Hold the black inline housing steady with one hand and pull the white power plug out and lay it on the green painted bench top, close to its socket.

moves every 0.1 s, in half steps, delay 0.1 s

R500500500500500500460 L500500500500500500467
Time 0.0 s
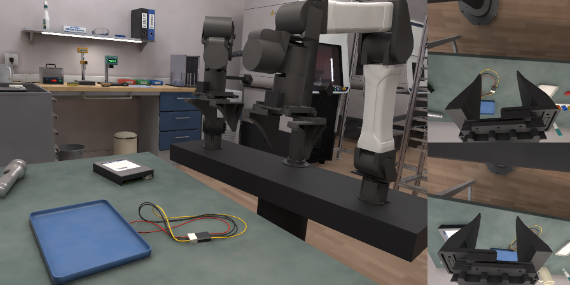C513 R506542472502600499567498425075 L539543411499600499565500424075

R504506493500506492460 L479512494498506509500
R509516481499514477472 L445532479494518519500
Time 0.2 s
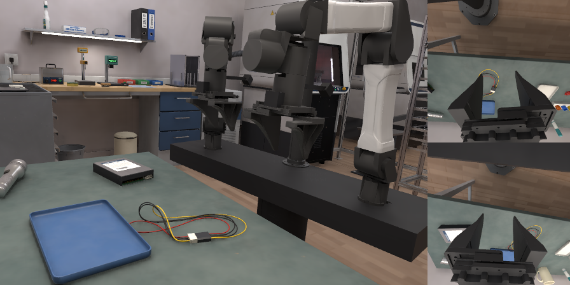C513 R506542472502600499567498425051 L539543411499600499565500424058

R509524470497522465500 L412548465488526530500
R503530462497532453500 L389562452484534537500
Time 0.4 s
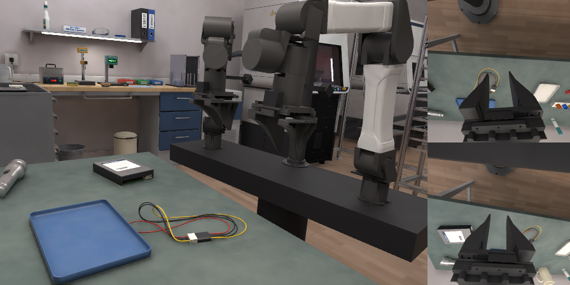C513 R507542472505600498566496425034 L537543410496600497563500423042

R494534459497536448500 L376568445482536540500
R490532458495538446500 L373564443479538540500
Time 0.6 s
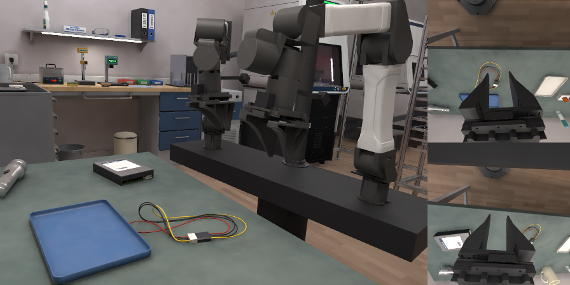C513 R506543470514599497559489420034 L531546407489599494558502419042

R487524458494538445500 L375556441476536541500
R486516460491538445500 L375548444475536542500
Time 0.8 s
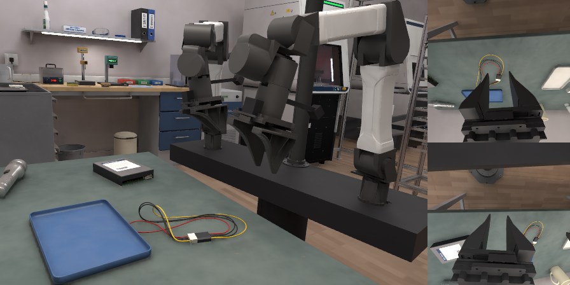C513 R504545468524597495550483415034 L524550403480598491552502415042

R482512461489536447500 L379544448475536539500
R475512463488536448500 L385544453475534536500
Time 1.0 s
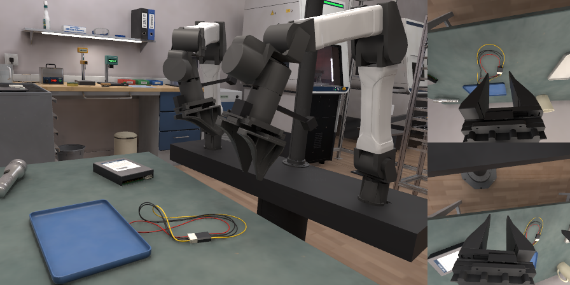C513 R502546466534594491540476412034 L517553399471595487546502411042

R470510467490534452500 L395542460477532531500
R468508470490532458500 L410538468480530528500
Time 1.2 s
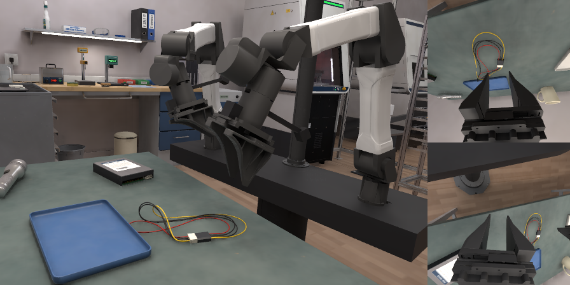C513 R500546465542589485530471409034 L510555396463591483541500409042

R471508476493526463500 L427534476484524520500
R478508482496522472500 L443532485488520516500
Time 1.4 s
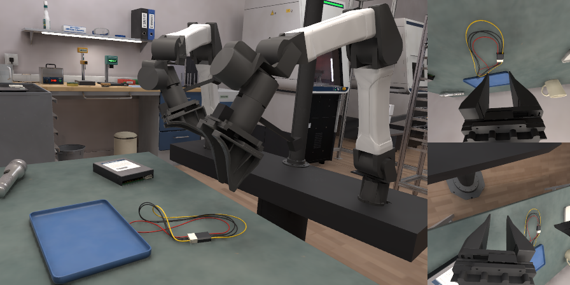C513 R497546463548585480521467408034 L505557393457588481536497407042

R485510486498516479500 L460528493
hold
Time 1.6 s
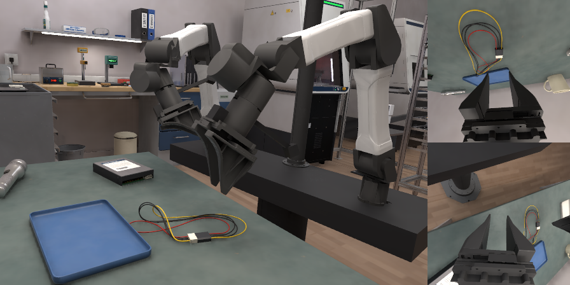C513 R495546463552582476515464408034 L502557392453586479533496406042

hold
hold
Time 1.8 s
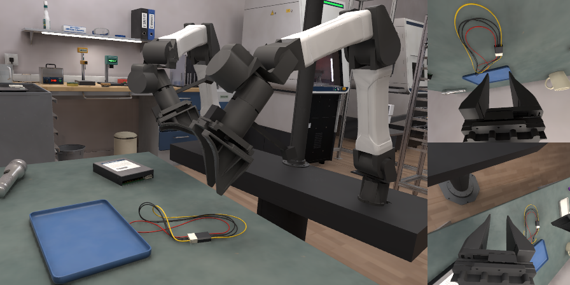C513 R494546462553581475512464408034 L500557391451585479532495405042

R500514494 L487528505
L483540498502508504500
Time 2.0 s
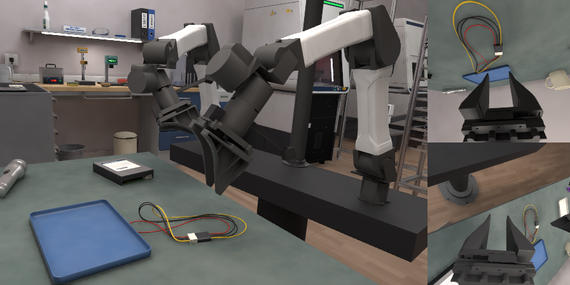C513 R494545462554581475512463408034 L500557391451584479532494405042

L475556488503510508500
L472576483503510511500
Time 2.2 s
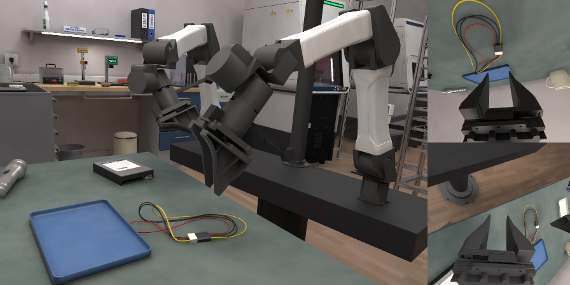C513 R494545462554580475512463408034 L499558391450584479531495405042

L474592481505510510500
L479600478505510507500
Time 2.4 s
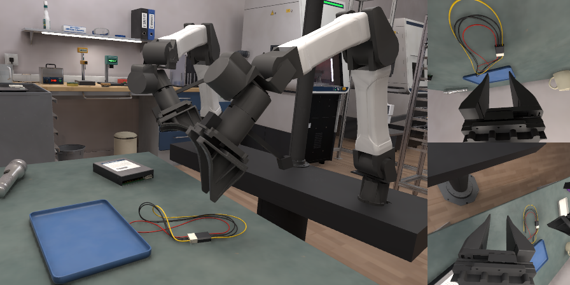C513 R494546462554580475512463408034 L498562390448583480530496405042

L485600481
L488590486504508504500
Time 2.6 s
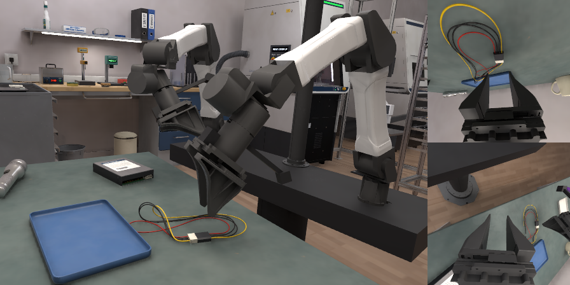C513 R494546462554580475512463408034 L497569389448583482529497404042

L494580492
L497564494503506503500
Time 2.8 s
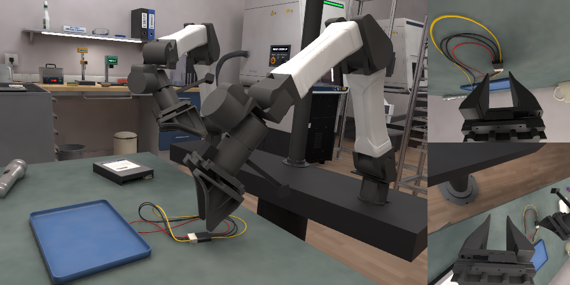C513 R494546462554580475512463408034 L497575388448584483528498404042

L497552497
L499538499501504501500
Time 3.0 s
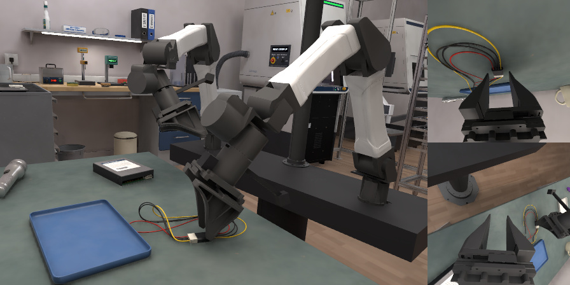C513 R494546462554580475512463408034 L497578388447584484528499404042

hold
L499524499
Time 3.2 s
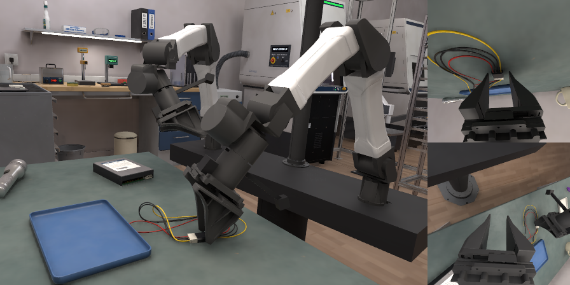C513 R494546462554580475512463408034 L497579388447583484527499404042

hold
L500524500503504500460
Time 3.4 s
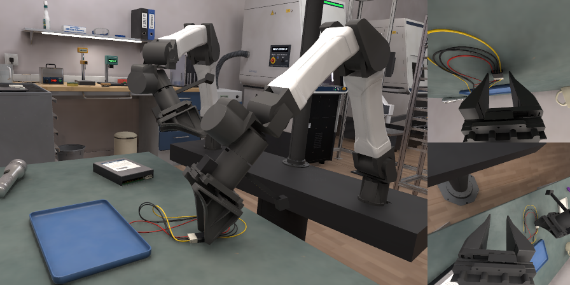C513 R494546462554580475512463408034 L497579387447583484527499404042

L501524501503504500460
L503524500501504499469
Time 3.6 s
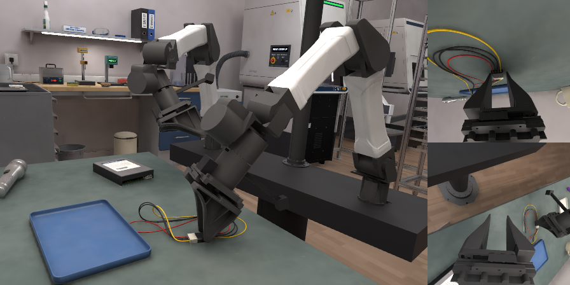C513 R494546462554580475512463408034 L497579387446583484527499404023

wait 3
R494500495500502489500 L502480518506502497500
R487488493495502485500 L500442541511502497500
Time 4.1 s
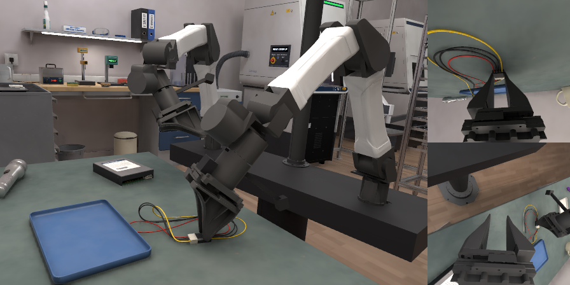C513 R494546462554580475512463408034 L497579387446583484527499404022

R474482490494504480500 L487430573523508496500
R463478487491506478500 L470426600535516497500
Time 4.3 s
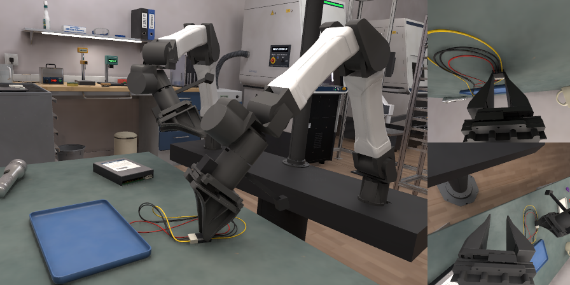C513 R494545462555579474511463408034 L497579388447583485527499404022

R456476486489508479500 L447424620545524504500
R456480489489508476500 L438432628551528507500
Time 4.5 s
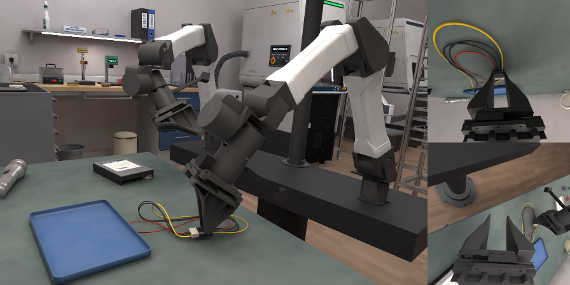C513 R492544461557577472508461408034 L496576393449585490525503403022

R456482489489508476500 L445448627555528505500
R456484489489508476500 L458470625558528499500
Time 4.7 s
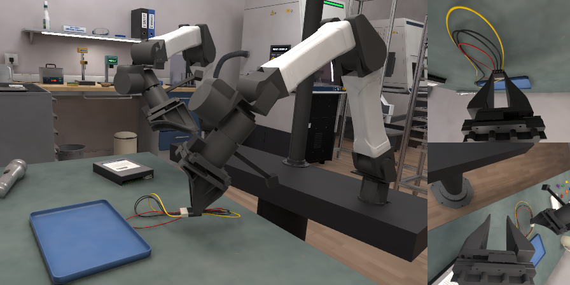C513 R488543460559574468504458409034 L490569400445584500518512402022

R453484492488508478500 L472488624561528493500
R452482493488510478500 L479490625562528489500
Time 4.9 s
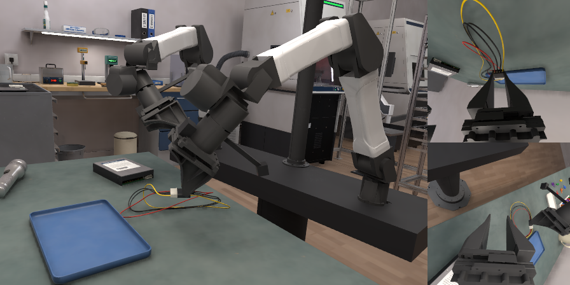C513 R485542459561571465500456410034 L485564407442581512510522403022

R450482495486510479500 L482482625560526491500
R447482495486510479500 L482470622561526493500
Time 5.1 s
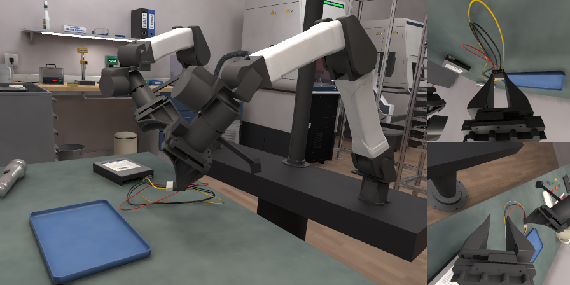C513 R481541459563568462496454411034 L483564414444579525504533406022

R447484495485510481500 L485464619561526493500
R447486495487510482500 L487460614561526493500
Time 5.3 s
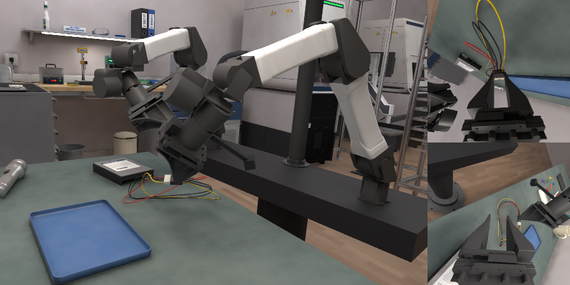C513 R477540459564565458492451413034 L480562421447576537499543410022

R450488498488510483500 L489460609560526491500
R455490499490510485500 L493460608560524491500
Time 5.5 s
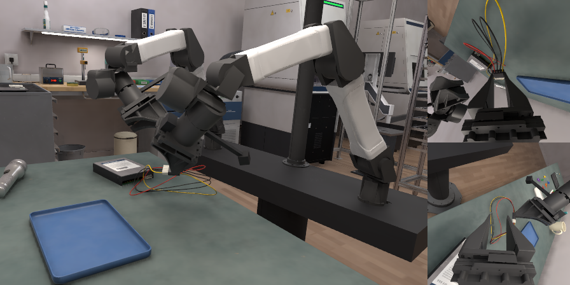C513 R473539458564562455488449415034 L478559428449571549493553416022

R463492499491508486500 L496456605559524489500
R470494500492506488500 L500456600558522488500
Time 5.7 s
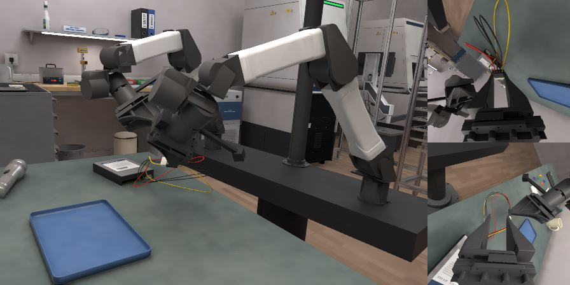C513 R470538458564559451485447416034 L477556434452565559488562423022

L501458591551520490500
L502464578545518490500
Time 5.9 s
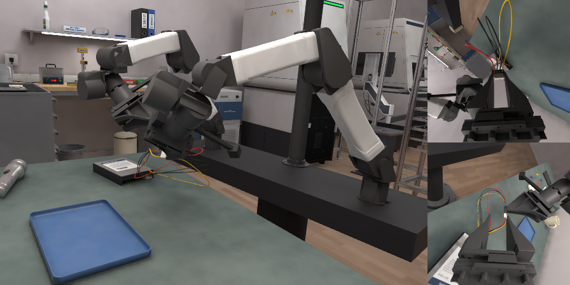C513 R467538458564557449483446417034 L476554440456558569484570431022

R493500499 L501472561536514490500
L499480545529510492500
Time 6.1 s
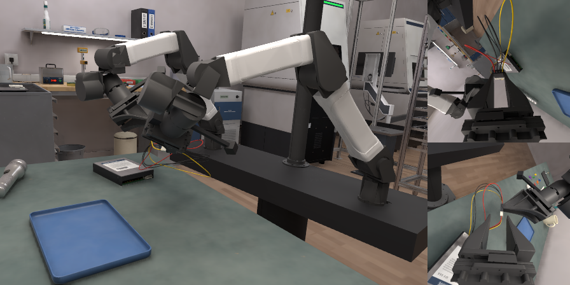C513 R467538458565556448482446418034 L475551446460551576482576438022

L501488531
L502494521517504491500
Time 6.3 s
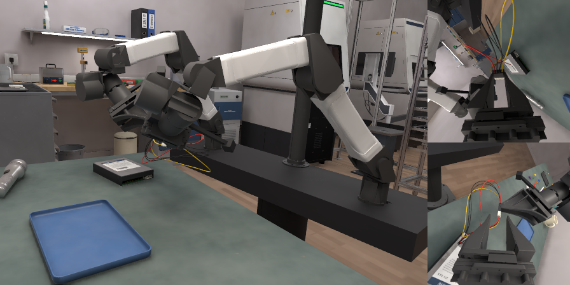C513 R467537458565556448482446418034 L475549449462547580480580443022

hold
hold
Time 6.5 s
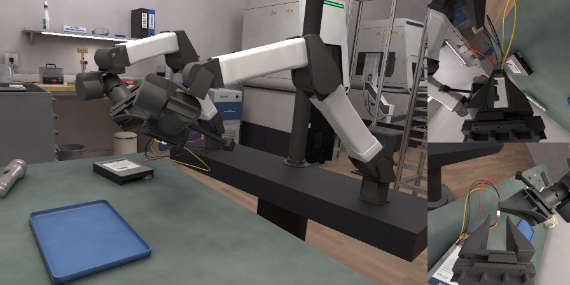C513 R467537458565556448482446418034 L475548450463545581480581446022

hold
R499520477496502496500
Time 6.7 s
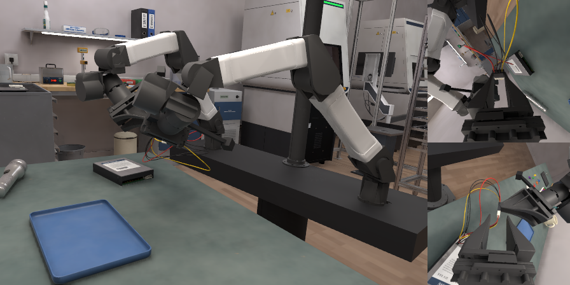C513 R467537458565556448482446418034 L475548450463544582480582446022

R508538459493504496500
R515552448
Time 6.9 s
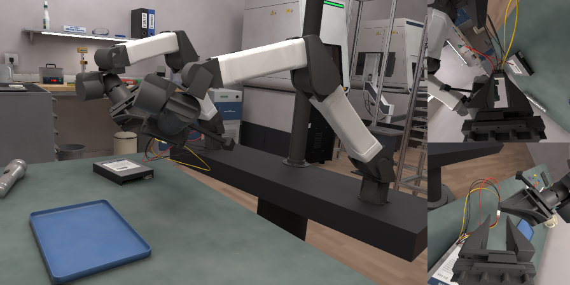C513 R467537458565556448482445418034 L475548450463544582480582447022

R519560450495504493500
R524554457497502492500
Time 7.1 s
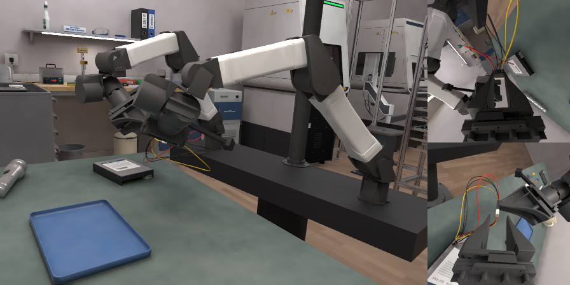C513 R468540455564555447481444419034 L475548450463544582480582447022

R518544465497502492500
R513536474
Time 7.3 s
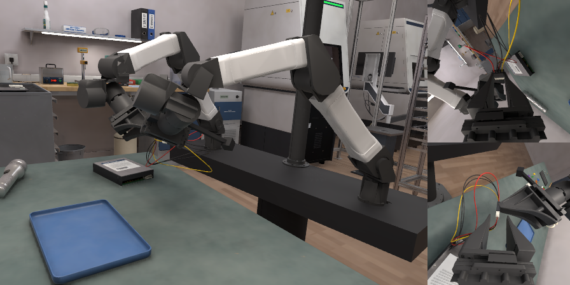C513 R470543453565554447481444420034 L475548450463544582480582447022

R511530480500502492500
hold
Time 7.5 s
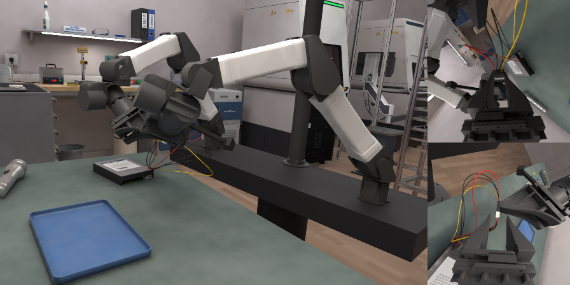C513 R470545452564554446480443420034 L475548450463544582480582447022

hold
hold
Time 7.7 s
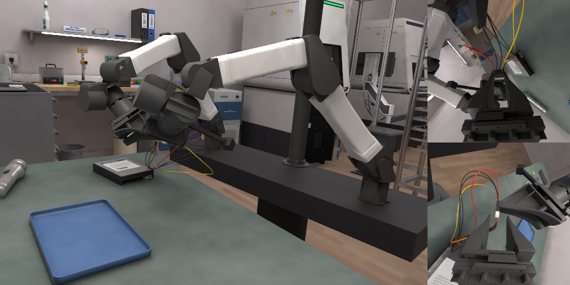C513 R470545451564554445480443420034 L475548450463544582480582447022

hold
hold
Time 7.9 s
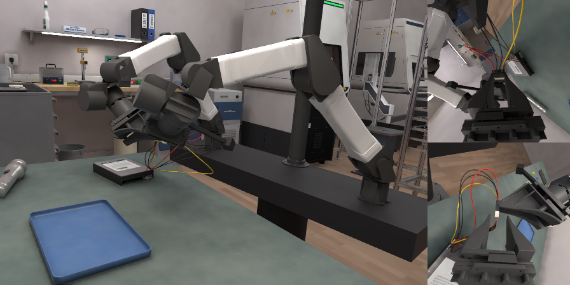C513 R470545451564554445480443420034 L475548450463544582480582447022

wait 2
R510522493
R511524494
R511526494
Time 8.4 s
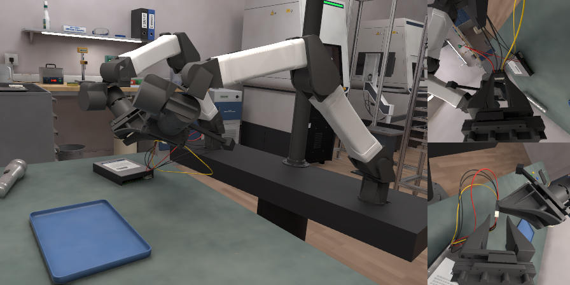C513 R470545451564554445480443420034 L475548450463544582480582447022

R511526494502498491500
R510524493
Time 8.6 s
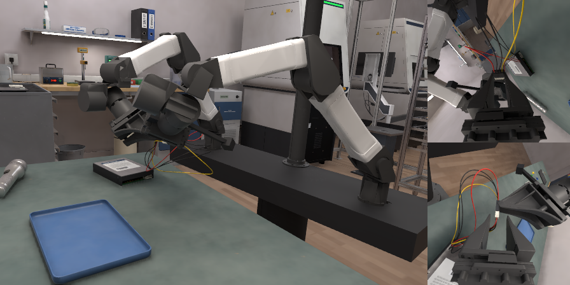C513 R470545451564553445479443420034 L475548450463544582480582447022

hold
hold
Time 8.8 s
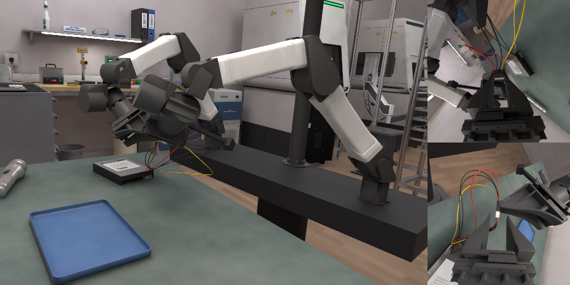C513 R470546451564553445479443420034 L475548450463544582480582447022

hold
R508518491501498493466
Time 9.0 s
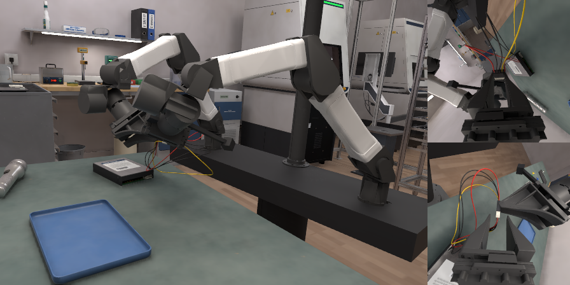C513 R470546451565553445479443420034 L475548450463544582480582447022

hold
hold
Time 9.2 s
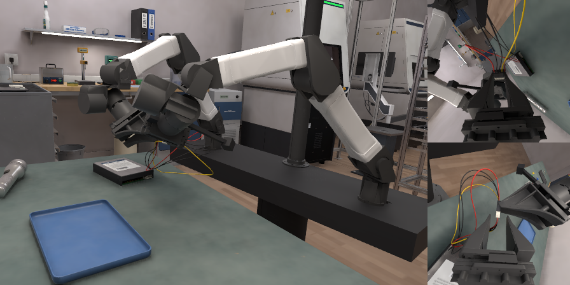C513 R470546451565553445479443420023 L475548450463544582480582447022

hold
R507514493
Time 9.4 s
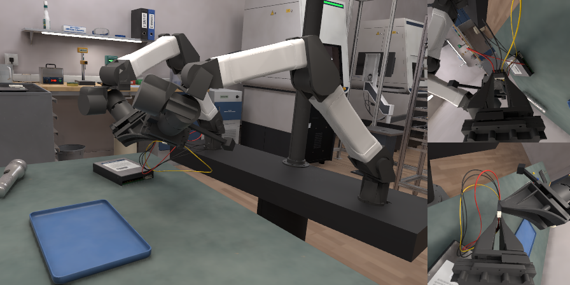C513 R470546451565553446479444420007 L475548450463544582481582447022

hold
hold
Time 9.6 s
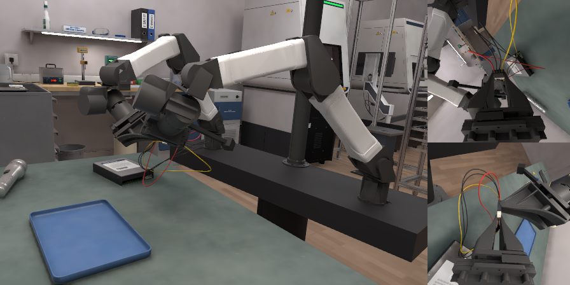C513 R470546451565553446479444420007 L475548450463544582481582447022

R474514495498504509500 L521508503506500481500
R442512498495510523500 L544512497509496467500
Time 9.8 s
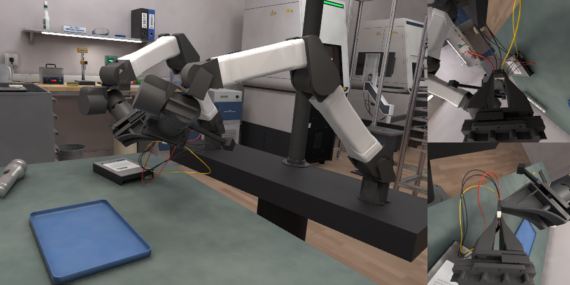C513 R470546451565553446479444420007 L475548450463544582481582447022

R417518502493514531500 L561516496510494454500
R398522504493516540500 L578518498512492440500
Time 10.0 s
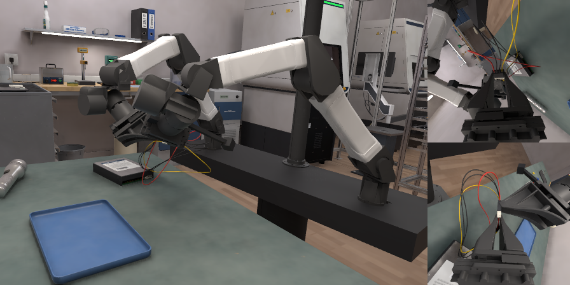C513 R470547451565553445478444420007 L475548450463544582481582447022

R381526507492520544500 L592518501516492430500
R362530511492522550500 L605516502517492420500
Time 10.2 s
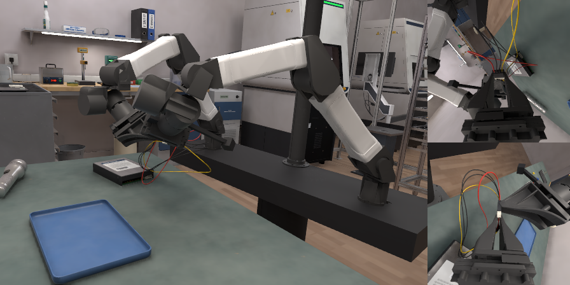C513 R469547451564553445478444420007 L476548449463545582482583447022

R349532513491526554500 L615514503519490412500
R335536516491528557500 L625512504522490406500
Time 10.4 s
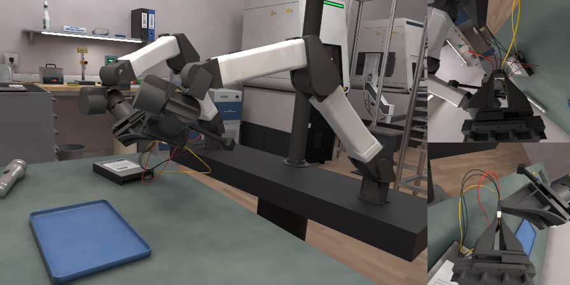C513 R469547452564554445479444420007 L476548449464545582482583447022

R327536517491530560500 L632508505523490401500
R317536518491532563500 L636506506526490399500
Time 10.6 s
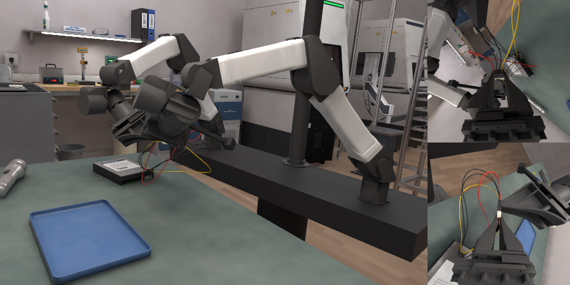C513 R469547452563554445479444420007 L476549449464546581484583446022

R311536519491534563500 L639504506524490397500
R335526516491528557500 L614496510522492414500
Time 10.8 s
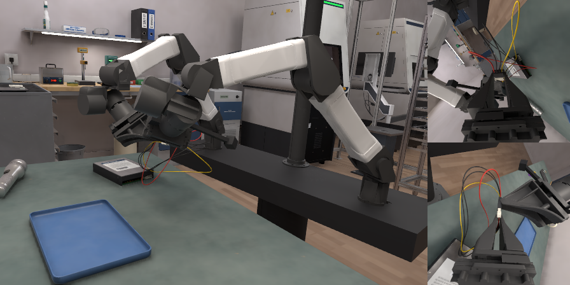C513 R465549452560557444480443421007 L480550449468548582493585448022

R419514502
L537494510
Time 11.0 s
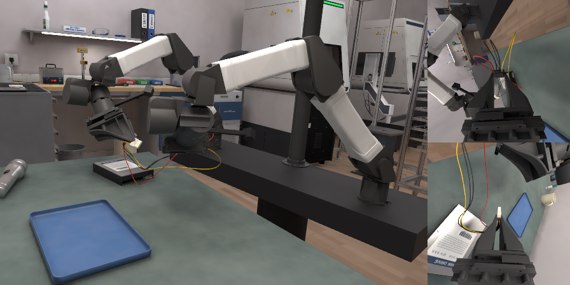C513 R447551456542563435479438425007 L490550449477549584515587454022

hold
R490498488496498513500
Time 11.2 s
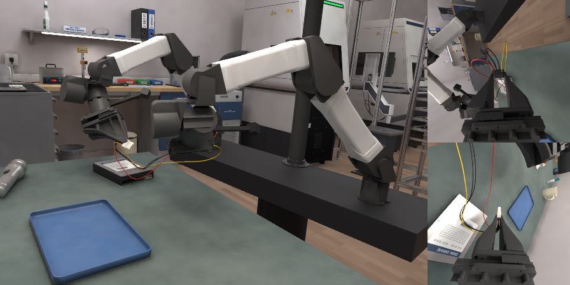C513 R445552456540565436481437425007 L492549450480548585521587455022

hold
hold
